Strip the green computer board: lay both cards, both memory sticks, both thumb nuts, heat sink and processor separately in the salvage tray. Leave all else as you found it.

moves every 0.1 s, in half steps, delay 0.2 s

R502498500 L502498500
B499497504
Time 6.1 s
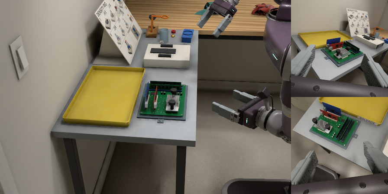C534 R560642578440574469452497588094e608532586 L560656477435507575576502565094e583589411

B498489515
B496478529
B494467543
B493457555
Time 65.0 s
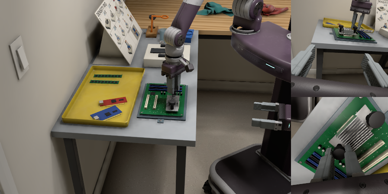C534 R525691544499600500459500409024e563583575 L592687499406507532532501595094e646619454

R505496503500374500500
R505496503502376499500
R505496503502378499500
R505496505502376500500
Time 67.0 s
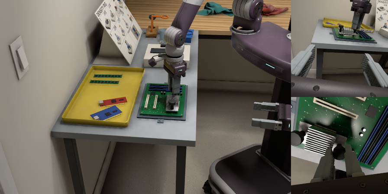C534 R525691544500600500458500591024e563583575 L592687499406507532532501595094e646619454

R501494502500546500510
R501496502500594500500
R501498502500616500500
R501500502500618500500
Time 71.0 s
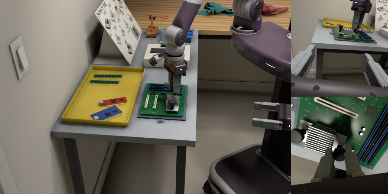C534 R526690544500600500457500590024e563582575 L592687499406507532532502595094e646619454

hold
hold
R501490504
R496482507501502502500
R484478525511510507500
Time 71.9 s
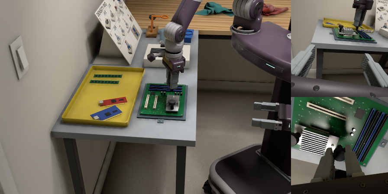C534 R521686550494599510467489594024e564580576 L592687499406507532532502595094e646619454

R434500587529538552500
R430502588519532560500
R426504589510526564500
R425506591497520567500
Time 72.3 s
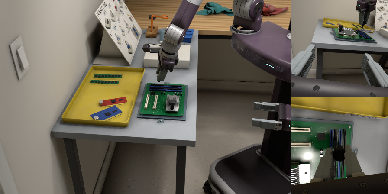C534 R506686570466587537505463593024e563584577 L592687499406507532532502595094e646619454

R424508589484514566500
R427512585472506559500
R432516579464500549500
R449520562469498534500
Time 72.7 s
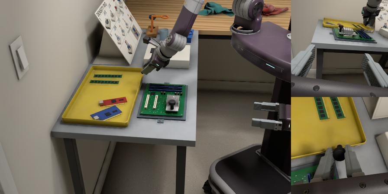C534 R490688588436568535530479593024e563592587 L592687499406507532532502595094e646619454

R467520544479496518500
R484512523490496508500
R496502509495498503500
R501498502
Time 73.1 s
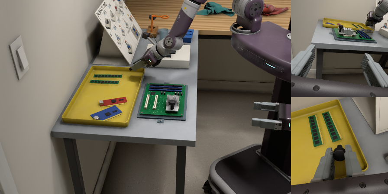C534 R482692598425562524530499595024e563599597 L592687499406507532532502595094e645619454

hold
R501502502
R501514502
R502526500
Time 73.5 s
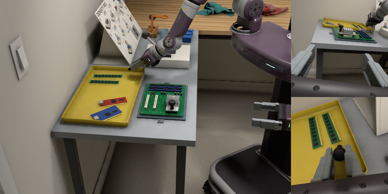C534 R482692598425561523529500596024e564599597 L592687499406507532532502595094e645619454

R502528500
R502524500
R501516502
R501510502500500500516
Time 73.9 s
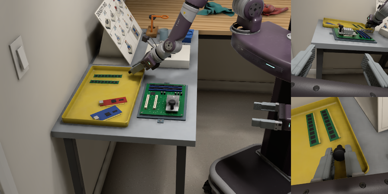C534 R482698598425562523530500596024e562604597 L592687499406507532532502595094e645619454

hold
R502500500
hold
hold
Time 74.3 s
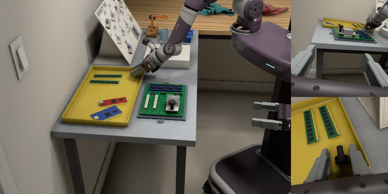C534 R482699598425562523530500595040e561605596 L592687499406507532532502595094e646619454

hold
hold
R502474500496504501500
R505450497489512504500
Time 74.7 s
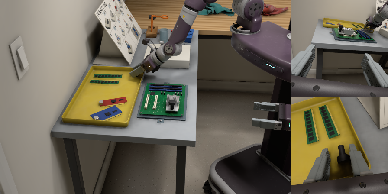C534 R482699598425562523530500596040e562605596 L592687499406507532532502595094e645619454

R509440488469534511500
R513446480446558520500
R518452469432572525500
R523462462431574525500
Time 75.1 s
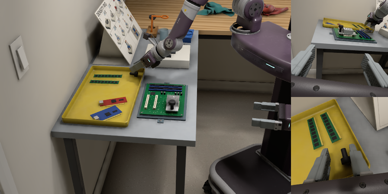C534 R484688596426561528550523584040e566598595 L592687499406507532532502595094e645619454

R527468457431574525500
R527472455432574525497
R527474453432574525500
R528478451432576525500
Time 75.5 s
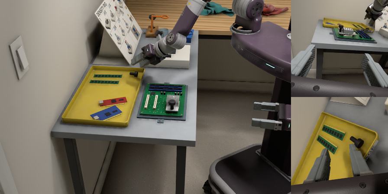C534 R488682588430562535571560536039e570595590 L592687499406507532532502595094e645619454

R530482452435576524500
R532486450435576524500
R533488448437576522500
R531488448437578522500
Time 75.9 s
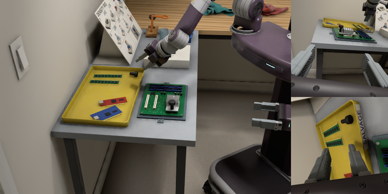C534 R494678577438568540558574465037e573594585 L592687499406507532532502595094e645619454

R531490446440580521500
R531494446440580519500
R531494446442580519500
R533494446444582518500
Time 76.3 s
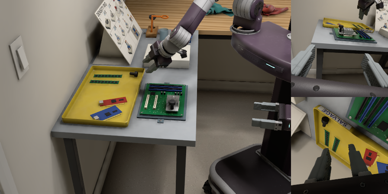C534 R501676564451577540505548413037e573594580 L592687499406507532532502595094e645619454

R534498444447582514500
R534500442448584512500
R534500442449584509500
R534502444451584507500
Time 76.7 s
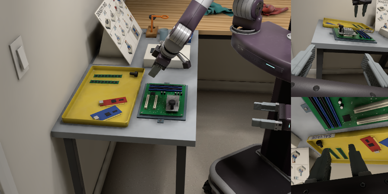C534 R507675552464586535447511416037e570588573 L592687499406507532532502595094e646619454

R532504442454586504500
R532506442457586500500
R533510440460586497500
R534514442463586493500
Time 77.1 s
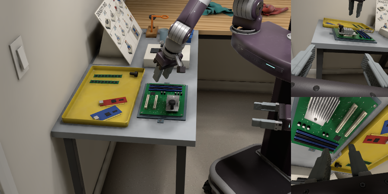C534 R514676540478595523408488463037e568586570 L592687499406507532532502595094e646619454

R534518442463586489500
R529522445466582486500
R523530456474568488500
R517534471482550490500
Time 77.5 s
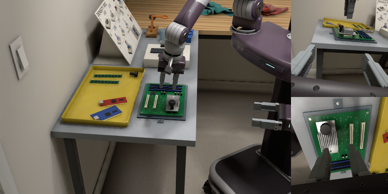C534 R520679529492599510402490518037e565588567 L592687499406507532532502595094e646619454

R509524486489526493500
hold
R501500502498502500500
R501498502
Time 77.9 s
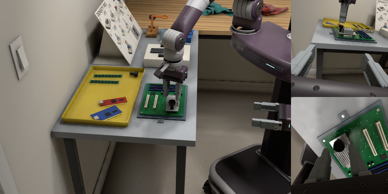C534 R522685523500600501412500547037e564591566 L592687499406507532532502595094e646619454

hold
R500500502
R500512502
R500524502498500500500
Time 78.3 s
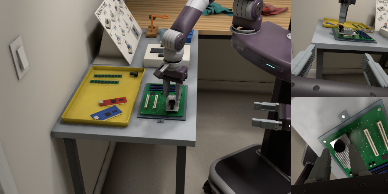C534 R522685523500600500412500547037e564591566 L592687499406507532532502595094e646619454

R501526502
R501522502
R501514502
R501508502
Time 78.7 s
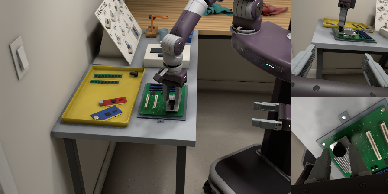C534 R522691523500600500412500547037e563594566 L592687499406507532532502595094e646619454

R501504502
hold
R500498502
R500496502500500500463
